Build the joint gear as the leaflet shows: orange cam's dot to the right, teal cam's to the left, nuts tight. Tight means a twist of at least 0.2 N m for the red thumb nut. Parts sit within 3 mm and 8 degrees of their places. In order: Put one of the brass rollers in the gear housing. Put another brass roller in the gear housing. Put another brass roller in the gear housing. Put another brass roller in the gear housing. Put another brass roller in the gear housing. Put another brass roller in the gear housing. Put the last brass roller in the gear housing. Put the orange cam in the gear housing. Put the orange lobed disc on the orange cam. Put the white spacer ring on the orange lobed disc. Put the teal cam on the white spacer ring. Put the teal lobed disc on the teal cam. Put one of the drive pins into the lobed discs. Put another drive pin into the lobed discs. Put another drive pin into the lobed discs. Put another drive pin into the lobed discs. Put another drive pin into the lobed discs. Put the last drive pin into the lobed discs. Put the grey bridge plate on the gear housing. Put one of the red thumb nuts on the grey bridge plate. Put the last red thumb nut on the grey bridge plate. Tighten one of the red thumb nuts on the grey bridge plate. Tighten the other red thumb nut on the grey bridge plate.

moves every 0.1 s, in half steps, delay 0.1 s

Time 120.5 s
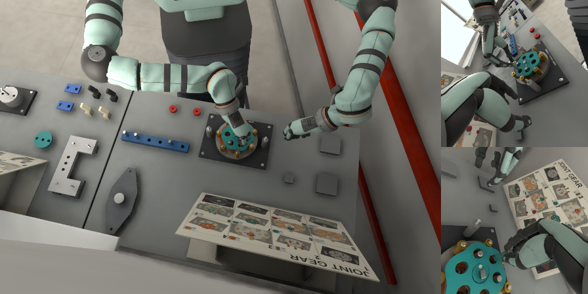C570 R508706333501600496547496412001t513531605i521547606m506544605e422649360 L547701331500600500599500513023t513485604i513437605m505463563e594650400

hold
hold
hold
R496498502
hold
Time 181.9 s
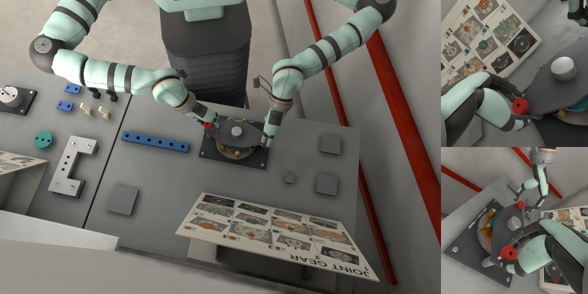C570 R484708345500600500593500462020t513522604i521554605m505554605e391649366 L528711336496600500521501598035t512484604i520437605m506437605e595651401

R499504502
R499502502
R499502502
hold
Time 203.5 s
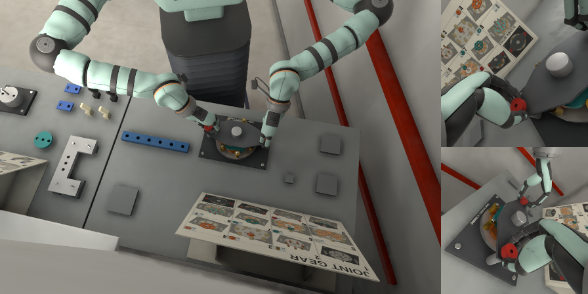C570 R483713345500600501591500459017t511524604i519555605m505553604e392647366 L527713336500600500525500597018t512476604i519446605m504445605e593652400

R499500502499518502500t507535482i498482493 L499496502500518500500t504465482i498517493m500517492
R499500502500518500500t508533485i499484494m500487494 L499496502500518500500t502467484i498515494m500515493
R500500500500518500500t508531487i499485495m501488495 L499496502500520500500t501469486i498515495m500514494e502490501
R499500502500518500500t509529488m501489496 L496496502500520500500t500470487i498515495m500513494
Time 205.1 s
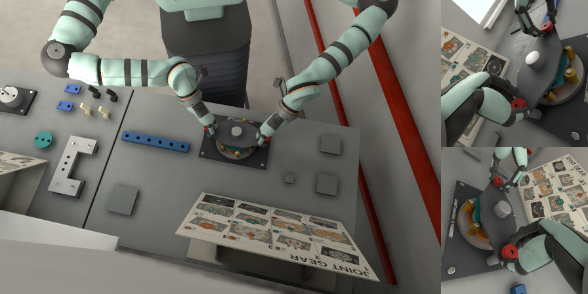C570 R483713345500600500557500418018t512524604i521554605m505555605e397651364 L527713336500600500573501568016t519475604i520446605m505445605e595650401

R497500500500520500500 L499498502501520498500t489477490
R497500500500520500500 L503498500500520500500t490476490
R498500499500518500500 L505498497500518500500t491475489m500514494
R498500499502518501500 L504496495498518499500t491473488i498509497m500515493
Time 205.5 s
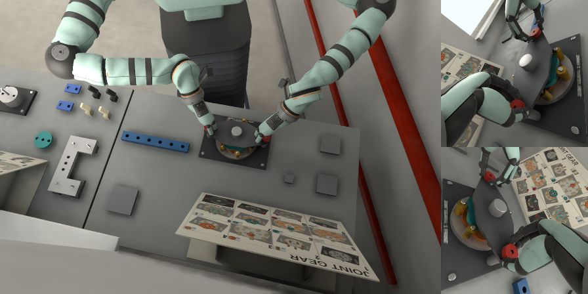C570 R483713345501600500545499411018t511524604i521555605m506555605e399652364 L527713337499600500583500556015t517474604i520449604m505444605e595651401

R497498500500520503500t510529488i497485495 L504498495498520499500m500516493
R497500500499520502500 L504498495501520498500t489474487
R498500499500518500500 L504496495501520498500t488475488
R497500500500512500500 L504498495500520500500
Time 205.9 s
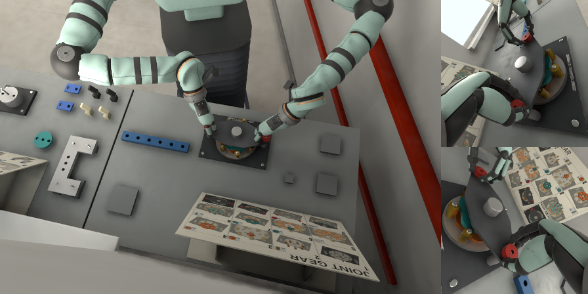C570 R484713346500600499533499406018t511524604i521554605m506556605e402652363 L527713337500600500590500544014t519473604i519449604m505445605e594653400

Rt511527489 L504498495500518500500t487476488i499508497m499515493
L504496495498510499500t487477489
Rt512525489
Lt487479490i499505498
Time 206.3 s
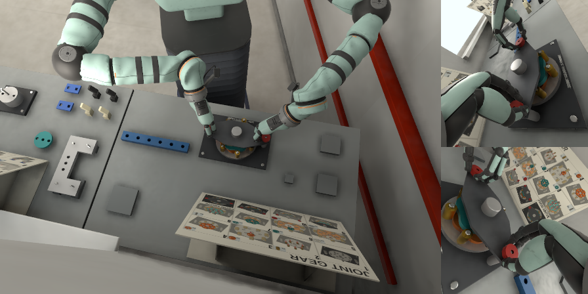C570 R483713346500600499530499405018t511524604i521555605m506556605e403652362 L527713337499600500594501535011t518471603i519450603m505445605e593655399

hold
R498500499 Lt493484493i500503499m500511495
R498500499502508501500 Lt496495499i500501500m500504499
R498500499502516501500t511527489i496485494m498486494 Lt500501500i500499500m500499500
R497500500501518498500 Lt499501500
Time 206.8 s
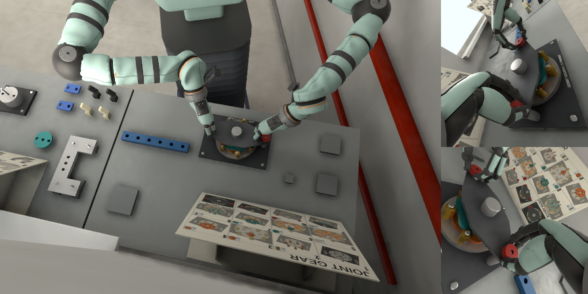C570 R483713346500600499528500404018t512524604i521554605m506556605e404652362 L527713337499600500594501534013t519472603i520450604m505444605e593655399

R497500500500520500500t511528488 Lt498501500i499499500m500499500
R496500499500520500500 Lt496502500i499499500m500498500
R496498499500518500500t511530487i497485494m500486494 Lt495507500i500495500m500495500
R496498499500512500500t511531486i497484494 Lt493508500i500493500m500495499
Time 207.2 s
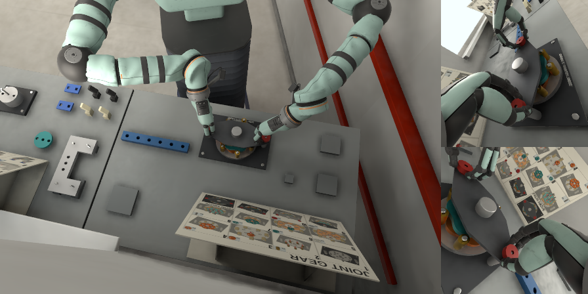C570 R484713345500600500515500401018t512523604i520554605m505555605e407652362 L527712336499600500594501534019t521475604i520446604m505442606e593654399

Lt492508500i500492500m500498499
Lt496504501i500495501
Li500499501m500501501
hold
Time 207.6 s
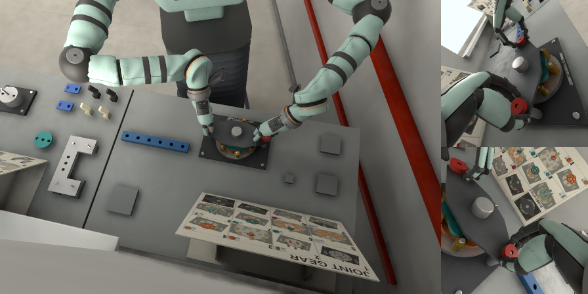C570 R483713345500600500511500401018t514523604i520554605m506554605e408652361 L528712336500600500594500535033t513484604i520437605m505438605e593654399

Rt508530487i498485494 Lt500499500
hold
L496498502
hold
R499498502500502500500
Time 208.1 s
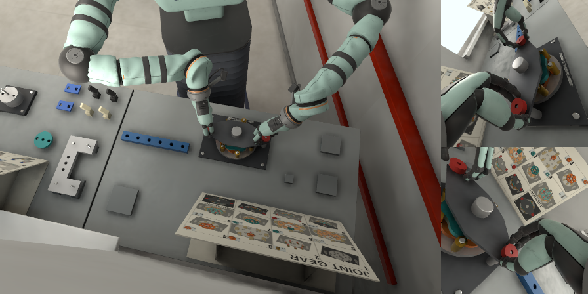C570 R483713345500600500511500401018t514523604i521554605m506554605e408652361 L527713336500600500594500535032t513483605i520438605m505439606e593654399

L499498502m501499500
hold
R499498502500506500500 Lt500501500i500499500m501497500
R499498502500512500500 Lm500497500
R499498502500516500500 L499492502m500497500
R497498500500518500500 L499480502t500501500i500499500
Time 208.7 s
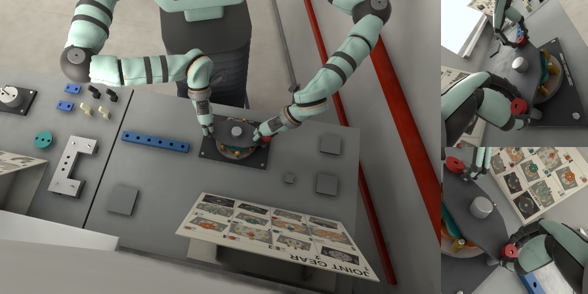C570 R483713345500600500507500400018t514523604i521554605m506554605e409652361 L527713336500600500594500535034t513484605i520438605m506437605e593654399

R497498500500518500500 L503464503500502500500
R497498500500520500500 L511452506500506500500m500501500
R496498502500516500500 L531450510501514498500
R497498500499508502500 L557456516501524498500e517478517
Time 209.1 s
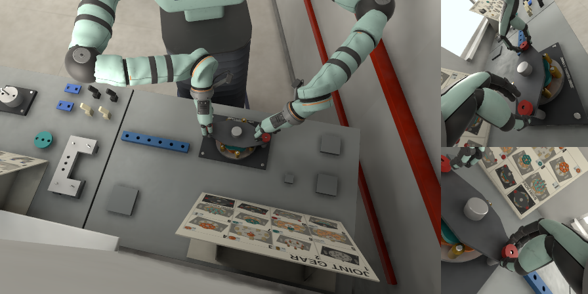C570 R484713345500600500494500400018t513523604i521554605m506554605e412651361 L529706337500600500595500533035t513484604i520437605m506436605e594651400

L570462519500528500500e521482522
L572466520500530500500
L558472517500526500500
L537480512503516500500
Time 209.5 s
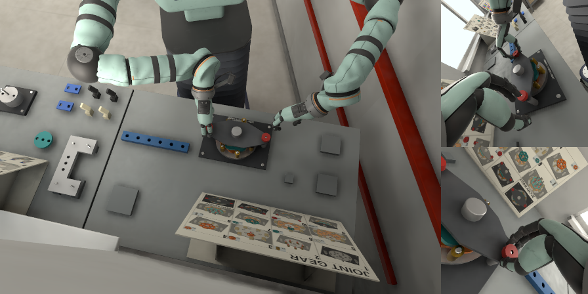C570 R484713345499600500491500400018t513523604i521554605m506555605e414651360 L543698340500600499599500513035t513484605i520437605m506437605e599647405

L519488505503508500500
L506494502
hold
hold
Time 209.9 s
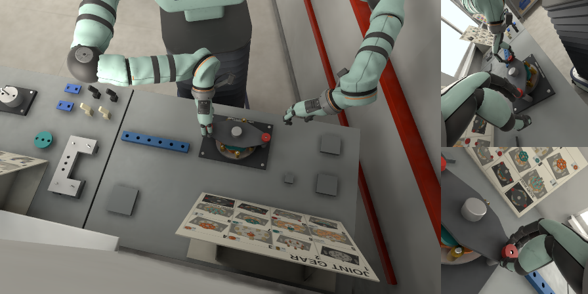C570 R483713345499600500491500400018t513523604i521554605m506554605e414651360 L549695342499600500600501505035t513484605i520437605m506437605e600646407

R497498500500508500500
R497498500500514500500
R497498500498516499500
R496498502498516499500
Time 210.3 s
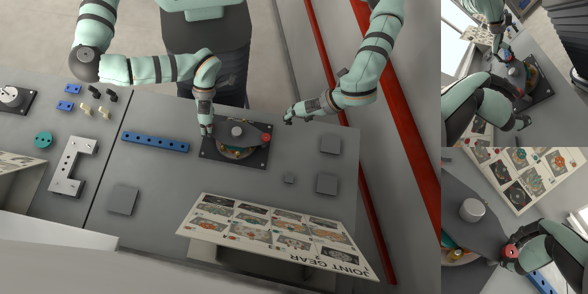C570 R484713345499600500486500401018t513523604i521554605m506555605e415650360 L549695342500600500600500505035t513484605i520437605m506437605e600646407

hold
hold
hold
Rt506516496i498492498m499493498 L497496503
Rt499500500i500499500m500499500
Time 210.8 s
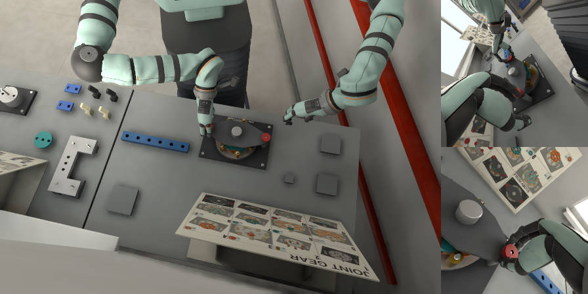C570 R484713345500600500480500402019t512523604i521554605m506555605e416649360 L549695342500600500600500505035t513484605i520437605m506437605e600646407

Rt500499500i500501500m500501500
Rt501499500i500502500m500502500
Rt501499500i500502500m500502500
Rt501498500i500503500m500503500
Rt501493499i500508500m500507500
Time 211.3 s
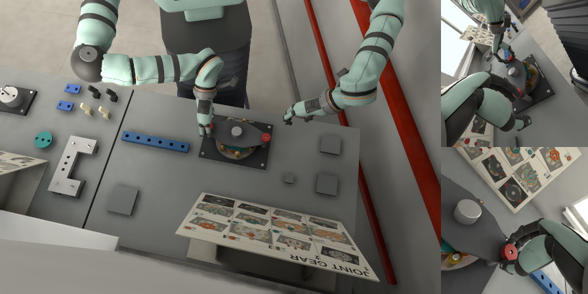C570 R483713345500600500479500402024t512520605i522556605m506557605e416649360 L549695342500600500600500505035t513484605i520437605m506437605e600646407

Rt501494500i499510500m500505500
R499498502t501497500i499509500
Ri498504500
R499492502i499498500
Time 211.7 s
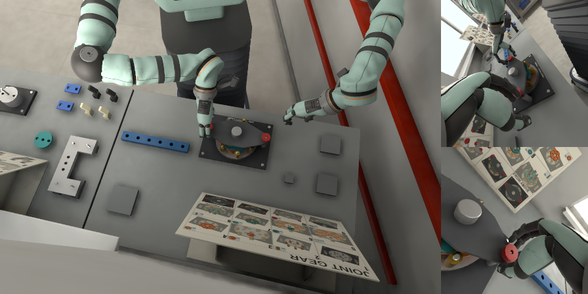C570 R483713345500600500479500402037t513515605i521566605m506563605e417649360 L549695342500600500600500505035t513484605i520437605m506437605e600646407

R499480502
R495464506
R487452513501496498500
R470452524502486501500
